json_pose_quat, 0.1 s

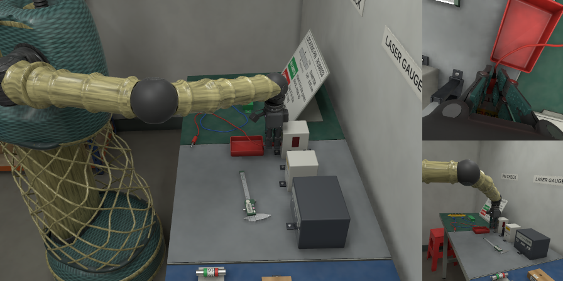R 775 168 51, 1 0 -100, -40 92 -1, 13. Camera 1095 -981 994, -35 71 -62, 91 40 -5
{"arm": {"position": [0.775, 0.168, 0.051], "rotation": [0.005, -0.204, 0.979, -0.002], "gripper": 0.013}}

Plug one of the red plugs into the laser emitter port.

{"arm": {"position": [0.774, 0.168, 0.051], "rotation": [0.009, -0.203, 0.979, -0.001], "gripper": 0.030}}
